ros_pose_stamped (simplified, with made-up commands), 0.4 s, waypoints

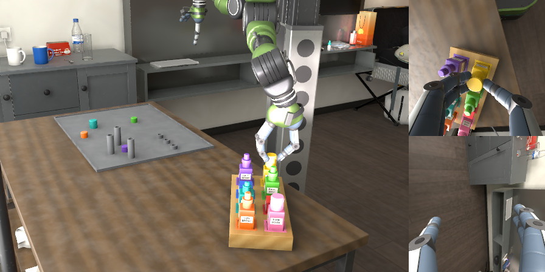R 225 -539 275, 26 -58 -77, 31 -71 63, 126, tips 0 -75 146, 12 74 147, -12 74 147. L 115 601 113, 20 -2 -98, -98 6 -20, 18, tips 0 18 144, 12 -18 146, -12 -17 146. Base. Camera 430 1627 574, -12 -92 -36, -99 12 2
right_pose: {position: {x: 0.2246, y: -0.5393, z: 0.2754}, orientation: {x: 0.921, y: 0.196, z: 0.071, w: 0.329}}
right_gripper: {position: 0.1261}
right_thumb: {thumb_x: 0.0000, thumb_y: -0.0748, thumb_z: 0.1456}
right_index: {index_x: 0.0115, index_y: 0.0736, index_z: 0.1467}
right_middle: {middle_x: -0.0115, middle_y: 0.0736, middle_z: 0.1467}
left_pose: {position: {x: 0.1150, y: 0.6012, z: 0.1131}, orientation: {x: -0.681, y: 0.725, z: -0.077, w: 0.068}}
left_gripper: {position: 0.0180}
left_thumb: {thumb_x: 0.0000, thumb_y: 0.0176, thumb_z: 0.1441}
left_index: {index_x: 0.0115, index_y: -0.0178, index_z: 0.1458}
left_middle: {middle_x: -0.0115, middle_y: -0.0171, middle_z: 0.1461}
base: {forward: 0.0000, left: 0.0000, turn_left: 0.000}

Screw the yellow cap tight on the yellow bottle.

left_pose: {position: {x: 0.1166, y: 0.6039, z: 0.1124}, orientation: {x: -0.251, y: 0.963, z: -0.096, w: 0.025}}
left_gripper: {position: 0.0025}
left_thumb: {thumb_x: 0.0000, thumb_y: 0.0026, thumb_z: 0.1381}
left_index: {index_x: 0.0115, index_y: -0.0048, index_z: 0.1408}
left_middle: {middle_x: -0.0115, middle_y: -0.0036, middle_z: 0.1411}
base: {forward: -0.0001, left: 0.0000, turn_left: 0.000}
